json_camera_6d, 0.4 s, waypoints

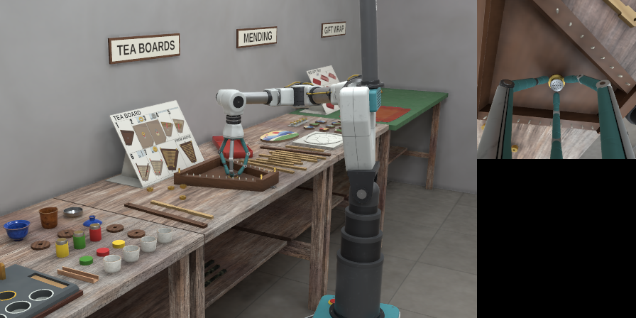R -21 56 2306, -1 97 26, 80 16 -58, 38, tips 0 -26 200, 22 13 199, -22 12 199. Base. Camera 687, 1 -97 -26
{"arm": {"position": [-0.021, 0.056, 2.306], "rotation": [0.601, -0.202, 0.773, 0.799, 0.164, -0.578], "gripper": 0.038, "thumb": [0.000, -0.026, 0.200], "index": [0.022, 0.013, 0.199], "middle": [-0.022, 0.012, 0.199]}, "base": [0.000, 0.000, 0.000]}

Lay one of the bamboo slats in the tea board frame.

{"arm": {"position": [-0.008, 0.010, 2.311], "rotation": [0.449, -0.227, 0.864, 0.894, 0.124, -0.432], "gripper": 0.024, "thumb": [0.000, -0.018, 0.199], "index": [0.015, 0.008, 0.199], "middle": [-0.015, 0.008, 0.199]}, "base": [0.000, 0.000, 0.000]}
